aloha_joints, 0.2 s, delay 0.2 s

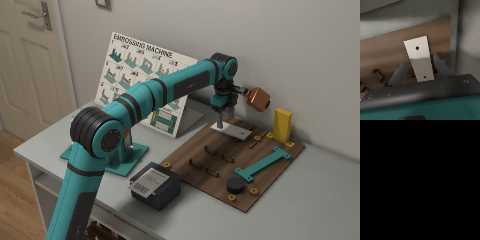R joints 26 24 74 -4 81 86, 806 -384 50, -1 -7 -100, 93 -37 1, 64. Base. Camera -660 -690 1117, 77 26 -58, 29 -96 -3
[0.458, 0.414, 1.289, -0.067, 1.414, 1.497, 0.58, 0.000, 0.000, 0.000]

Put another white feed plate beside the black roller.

[0.460, 0.421, 1.311, -0.062, 1.394, 1.495, 0.58, 0.000, 0.000, 0.000]
